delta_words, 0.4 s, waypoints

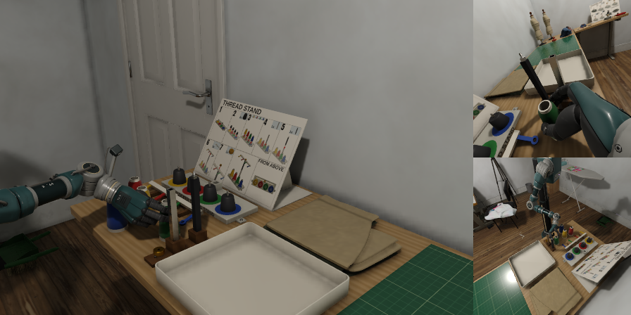R -199 523 991, 71 56 42, 51 -1 -86, 39, tips 15 19 124, 24 72 126, 6 74 125, -10 40 66, -21 39 59. Base. Camera 1384, -1 35 94, 100 2 0

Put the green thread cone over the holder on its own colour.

R right 6 up 36 away 10 ccw 1 close 17t502525494i499489497m499487496r500500495l501500497 B500500500
